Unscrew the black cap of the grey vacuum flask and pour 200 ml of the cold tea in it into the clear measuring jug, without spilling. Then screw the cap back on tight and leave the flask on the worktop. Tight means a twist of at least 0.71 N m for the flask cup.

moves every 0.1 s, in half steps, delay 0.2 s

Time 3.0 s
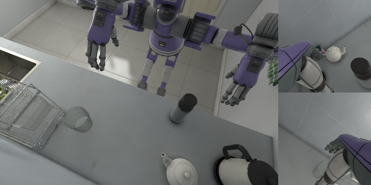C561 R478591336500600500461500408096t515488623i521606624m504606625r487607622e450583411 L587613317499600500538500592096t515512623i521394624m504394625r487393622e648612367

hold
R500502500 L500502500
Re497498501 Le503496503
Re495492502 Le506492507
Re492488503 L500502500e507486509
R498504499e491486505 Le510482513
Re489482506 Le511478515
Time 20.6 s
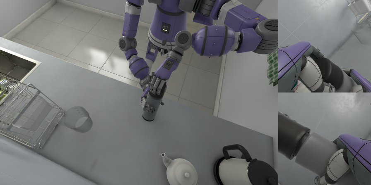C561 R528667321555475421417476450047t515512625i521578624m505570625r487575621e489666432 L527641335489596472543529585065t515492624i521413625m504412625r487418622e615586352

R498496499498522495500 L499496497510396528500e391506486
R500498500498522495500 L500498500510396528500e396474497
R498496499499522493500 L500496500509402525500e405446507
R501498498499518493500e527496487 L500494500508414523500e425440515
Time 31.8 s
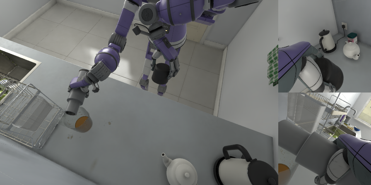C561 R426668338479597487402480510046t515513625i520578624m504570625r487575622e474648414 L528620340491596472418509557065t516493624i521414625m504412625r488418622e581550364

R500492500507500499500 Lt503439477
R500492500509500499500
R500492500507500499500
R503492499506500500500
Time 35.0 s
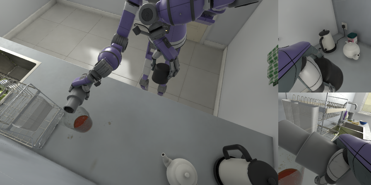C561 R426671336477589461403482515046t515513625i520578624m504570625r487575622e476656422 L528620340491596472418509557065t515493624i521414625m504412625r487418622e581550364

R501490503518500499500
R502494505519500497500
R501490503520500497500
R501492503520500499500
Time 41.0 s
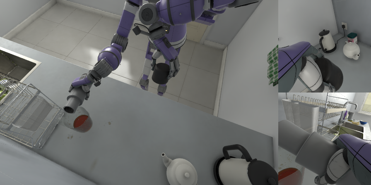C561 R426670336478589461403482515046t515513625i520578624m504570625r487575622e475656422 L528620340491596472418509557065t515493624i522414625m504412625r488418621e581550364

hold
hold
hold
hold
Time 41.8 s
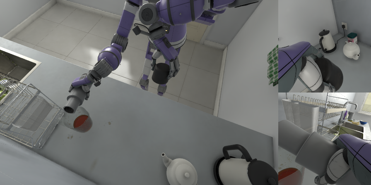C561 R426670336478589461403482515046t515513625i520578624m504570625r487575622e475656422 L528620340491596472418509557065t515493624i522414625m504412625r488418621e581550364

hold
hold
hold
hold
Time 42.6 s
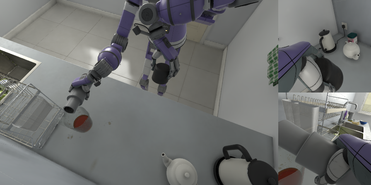C561 R426670336478589461403482515046t515513625i520578624m504570625r487575622e475656422 L528620340491596472418509557065t515493624i522414625m504412625r488418621e581550364

R530492499481498499500
R538490498475498498500
R543490494471498497500
R551492490465496497500
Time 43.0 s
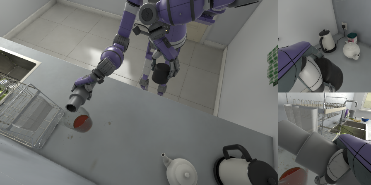C561 R432669335478583449403485516046t515513625i520578624m504570625r487575622e479660426 L528620340491596472418509557065t515493624i522414625m504412625r488418621e581550364

R555494487465496497500
R555494487465496497500
R554494483462494498500
R552496482462494498500e513516533
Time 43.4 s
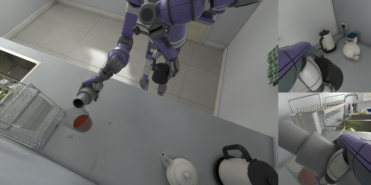C561 R441668332482570432402491517046t515513625i520578624m504570625r487575622e484664430 L528620340491596472418509557065t515493624i522414625m504412625r488418621e581550364

R552498482462492498500e498512532
R549498481464492498500e491508527 Lt507439477
R549504481464492498500e491506522
R548504478464492498500e491504516
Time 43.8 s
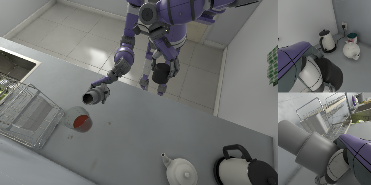C561 R453666327487547413401497513046t515513625i520578624m504570625r487575622e487668438 L528620340491596472418509557065t515493624i522414625m504412625r488418621e581550364

R543506479464492498500e491502511
R539508479464492498500e489500506
R533512481463490500500e487496501
R527518481463490500500e484494496
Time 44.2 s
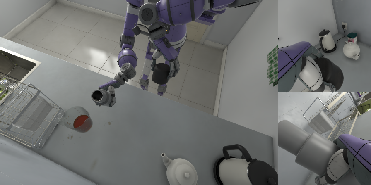C561 R463667322492522403400500508046t515513625i520578624m504570625r487575622e485668440 L528620340491596472418509557065t517493624i522414625m504412625r488418621e581550364

R513524484466490499500e481490488
R499532487470492499500e484490485
R485536494480494501500
R481536499489496500500
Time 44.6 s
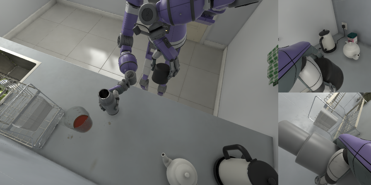C561 R466671319499498400400501501046t515513625i520578624m504570625r487575622e482666438 L528620340491596472418509557065t517493624i522414625m504412625r488418621e581550364

R481530503494498500500
R488520502
R496512500
R500504500
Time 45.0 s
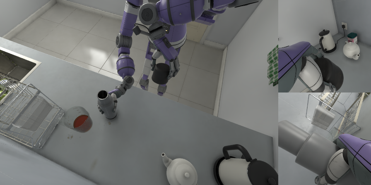C561 R463677319501492400400500499046t515513625i520578624m504570625r487575622e481665437 L528620340491596472418509557065t517493624i522414625m504412625r488418621e581550364

hold
hold
R500498500 Lt504439477i498539491
hold
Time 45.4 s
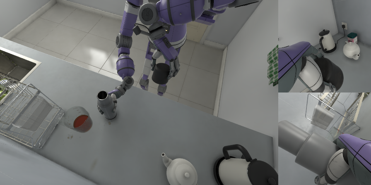C561 R463677319501492400400500499046t515513625i520578624m504570625r487575622e481665436 L528620340491596472418509557065t517493624i522414625m504412625r488418621e581550364

hold
hold
R500498500502500501500
hold
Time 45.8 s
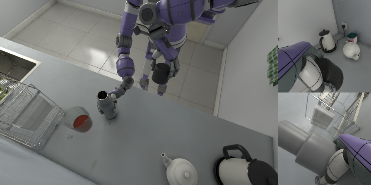C561 R463677319501492400400500499046t515513625i520578624m504570625r487575622e481666437 L528620340491596472418509557065t516493624i521414625m504412625r488418621e581550364

hold
hold
Rt503546490i500472494m500487495
R500500500498500499500t501523498i500486499m500494498r501496499
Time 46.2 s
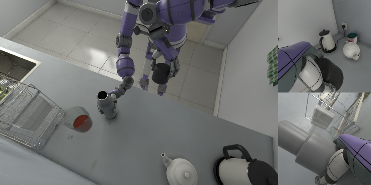C561 R463677319501493400400500499046t515513625i520578624m504570625r487575622e481666437 L528620340491596472418509557065t516493624i521414625m504412625r488418621e581550364

Rt500499500i500500501m501500500r500500501
Ri500501500m500501500r500501500
Rt500500501m500501500r500501500
Rt500501501i500500499m500502500r500502500
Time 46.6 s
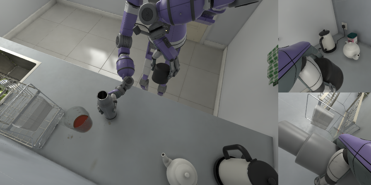C561 R463677319501492400400501499053t515508625i520581624m504571626r487577622e481665436 L528620340491596472418509557065t516493624i521414625m504412625r488418621e581550364

Rt500500501i500501500m500503500r500503500
Rt500492499i500510501m500515499r500513500
Rt501484498i501517501m500525499r501523498
Rt501479496i501523499m500526500r500520499 Lt503439477i499538491m502521496
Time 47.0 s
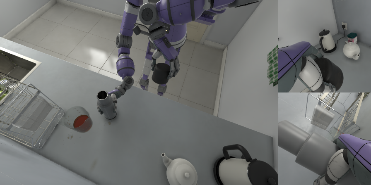C561 R463677319501492400400501499062t514504626i520585624m504577626r487583622e481665436 L528620340491596472418509557065t516493624i521414625m504412625r488418621e581550364

Rt501488498i501513500m500519500r500515499
Rt500497499i500506499
Rr500504500
R501502513i500499500
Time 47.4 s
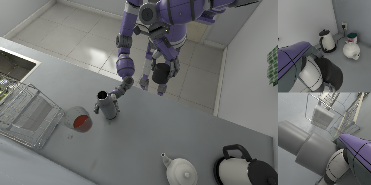C561 R463677319501492400400501499096t515486622i521607624m504605626r487606621e481665437 L528620340491596472418509557065t515493624i521414625m505412625r488418621e581550364

R501504530
R498506553
R498502570
R498500579
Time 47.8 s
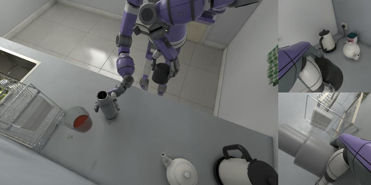C561 R463678324501492400400501499096t515488623i521605624m504606625r487607621e480667442 L528620340491596472418509557065t514493624i521414625m505412625r488418621e581550364

R500498580497500501500
R501500572e479500567
R498498558
R498498536
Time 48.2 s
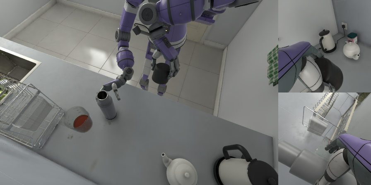C561 R463678340501492400400500499096t515487623i521606624m504606625r487607621e476669458 L528620340491596472418509557065t514493624i521414625m505412625r488418621e581550364

R500500517 Lt506439477i498538491r501509499
R501500503
hold
hold
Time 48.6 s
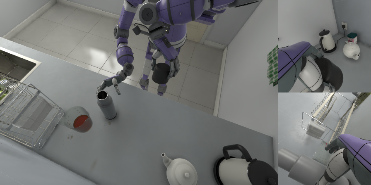C561 R462678345501492400400500499096t515488623i521606624m504606625r487607621e475669463 L528620340491596472418509557065t515493624i521414625m505412625r488418621e581550364

hold
hold
R500498500 L500502500
L501508498
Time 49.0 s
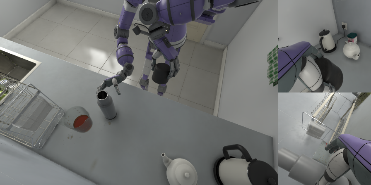C561 R463678345501492400400500499096t515488623i521606624m504606625r487607621e475669463 L528620340491596472418509557065t515493624i521414625m505412625r488418621e581550364

R498496499e495512502 L499516497502500501500e498516488
Re492522503 L499524497e499524482
Re491532505 L500532500503500499500e498534478
R499490497e490534503 L500528500e499532480
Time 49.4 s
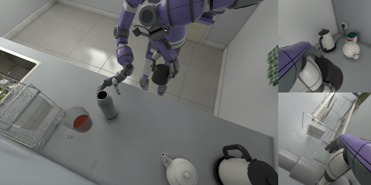C561 R463678345501493400400500499096t515488623i521606624m504606625r487607621e474671463 L528624340491596473418508557065t515493624i521414625m505412625r488418621e580553362

Re490538503 L500534500e498540478
Re490544503 L500538500e498546478
Re488546502 L500538500t507439477m501521496e499546480
Re489548500 L501540503e499548482
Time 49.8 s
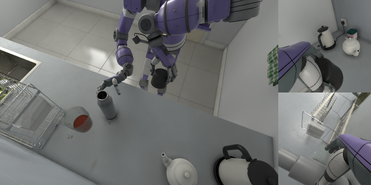C561 R462677345501492400400500499096t515488623i521606624m504606625r487607621e472678464 L528631340491596474418508557065t515493624i521414625m505412625r488418621e580561358

R500496500e490546498 L499536502e500546485
Re493546497 L502540501e499548487
Re491546496 L500540500e499546487
Re491544494 L500536500e500544489
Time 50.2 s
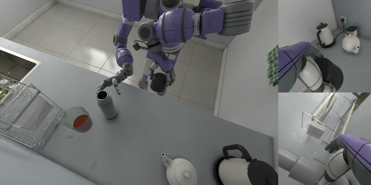C561 R462677345501492400400500499096t515488623i521606624m504606625r487607621e470688464 L528639340491596473418508557065t516493624i521414625m505412625r488418621e580571354

R500500500e491540494 L500532500e499540491
Re494532493 L500526500498500499500e500532494
R500502500e495526496 L499522502e499524497
Re497520497 L499518502e499512502
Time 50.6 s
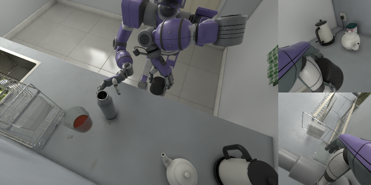C561 R462677345501492400400500499096t515488623i521606624m504606625r487607621e469696462 L528646340491596473418508557065t516493624i521414625m505412625r488418621e579580352

L500512500499500502500e500504504
Le502496505
hold
hold
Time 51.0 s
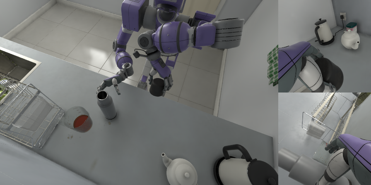C561 R462677345501492400400500499096t515488623i521606624m504606625r487607621e468699462 L528648340490596472418508557065t516493624i521414625m505412625r488418621e579581353

hold
hold
hold
Lt504439477m501521496
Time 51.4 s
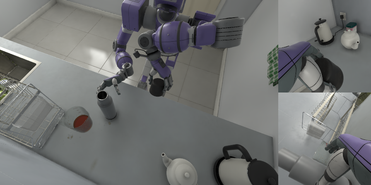C561 R462677345501492400400500499096t515488623i521606624m504606625r487607621e468699462 L528649340490596472418508557065t516493624i521414625m505412625r488418621e579581353

hold
R499500502500498500500
R493496506497490507500
R485490509494480515500
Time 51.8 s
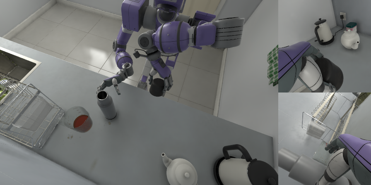C561 R462678345501492400400500499096t515488623i521606624m504606625r487607621e468699462 L528649340490596472418508557065t516493624i521414625m504412625r488418621e579581353

R475486509493472523500
R468480504493466529500
R463476496493462538500
R460472488494462543500
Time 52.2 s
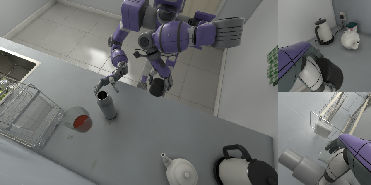C561 R459674347521489403403485481096t515488623i521606624m504606625r487607621e456691468 L528649340490596472418508557065t516493624i521414625m504412625r488418621e579581353

R456472480498466547500
R455472473501470550500e422426479
R453470468504474553500
R452468464509478553500 L500500500
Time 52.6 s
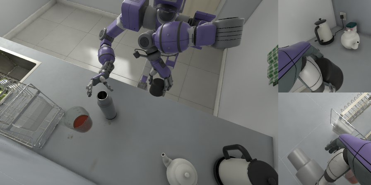C561 R451669343546498411421455459096t515488623i521606624m504606625r487607621e441678468 L528649340490596472418508557065t516493624i521414625m504412625r488418621e579581353

R456468461515482554500
R456468459521486554500
R462474461524490548500
R466478461525494545500
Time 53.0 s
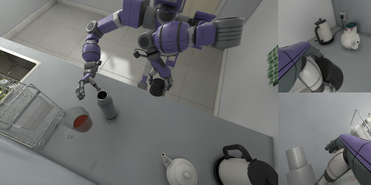C561 R442664335554526420449434445096t515488623i521606624m504606625r487607621e428659459 L528649340490596472418508557065t516493624i521414625m504412625r488418621e579581353

R473482465523496539500
R479482468523498533500
R483486472523498529500e487430467
R483486472522500526500
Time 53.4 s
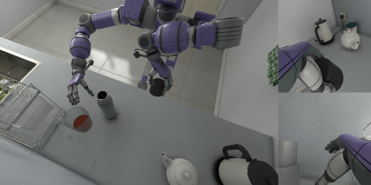C561 R436661328545553428470433432096t515488623i521606624m504606625r487607621e422643452 L528649340490596472418508557065t516493624i521414625m504412625r488418621e579581353

R485488472523500524500
R487490473525498523500 Lt503439477r502509499
R486492475525498523500e507410455
R488492471529500525500
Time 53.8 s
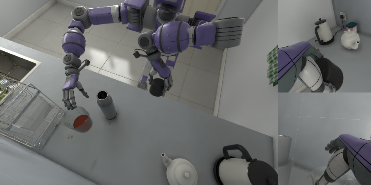C561 R433660323536570438481441422096t515488623i521606624m504606625r487607621e421627444 L528649340490596472418508557065t515493624i521414625m504412625r488418621e579581353

R486498464536500528500
R482492458544500531500e557376402
R483496457547500532500e569402394
R487502458551500529500e568444396
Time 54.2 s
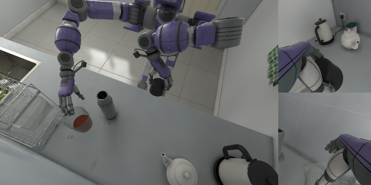C561 R429659317521588458492458409096t515488623i521606624m504606625r487607621e428605429 L528649340490596472418508557065t514493624i521414625m504412625r488417621e579581353

R490508459549500524500e566478401
R495510464542500519500e560500410
R500512472533500515500e546516428
R502508479523500512500e534520447
